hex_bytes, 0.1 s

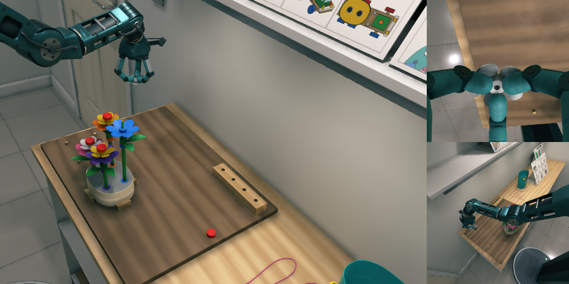R -203 638 1140, 0 100 0, -2 0 -100, 12, tips 0 -15 136, 12 7 136, -12 7 136. Base. Camera 1634, 4 61 80, 100 -7 0

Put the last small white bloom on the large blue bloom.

80E91179F7EE7F4885FFF800800800800800800800800800800800800
